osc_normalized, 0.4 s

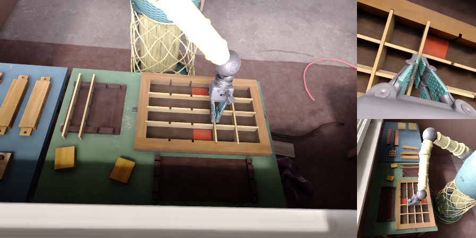R 753 58 46, 35 -8 -93, -21 -98 0, 6. Camera 1185 -270 836, -48 19 -86, 21 97 10

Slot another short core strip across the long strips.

[0.000, -0.003, -0.049, 0.000, 0.007, 0.000, 1.00]
